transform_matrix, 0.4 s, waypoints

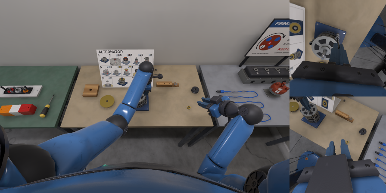R 457 -264 306, 60 38 -70, 65 -74 16, 20. L 578 34 177, 0 0 -100, -98 -21 0, 4. Base. Camera 99 5 888, 53 4 -84, 8 -100 0
right matrix: 0.457 0.655 0.602 0.457 0.557 -0.738 0.380 -0.264 0.693 0.161 -0.702 0.306; gripper: 0.020
left matrix: 0.212 -0.977 -0.001 0.578 -0.977 -0.212 -0.001 0.034 0.001 0.001 -1.000 0.177; gripper: 0.004
base: 0.000 0.000 0.000

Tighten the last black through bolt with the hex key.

left matrix: 0.464 -0.886 -0.001 0.579 -0.886 -0.464 -0.001 0.034 0.001 0.002 -1.000 0.170; gripper: 0.000
